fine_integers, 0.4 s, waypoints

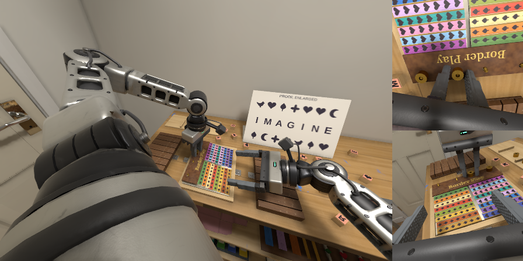R 335 219 85, -50 79 -34, 84 54 0, 110. L 287 376 45, 0 0 -100, -94 -35 0, 26. Base. Head 57 38. Camera 87 72 432, 43 66 -62, 84 -54 0
33456,21947,8542,-9529,-17373,-6672,11000,28713,37612,4504,25840,-17836,-41,2606,0,0,0,9948,6629

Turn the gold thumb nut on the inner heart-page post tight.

33449,21941,8547,-9528,-17375,-6673,11000,28695,37605,4525,31017,-4851,-13,2606,-1,1,-1,9941,6630
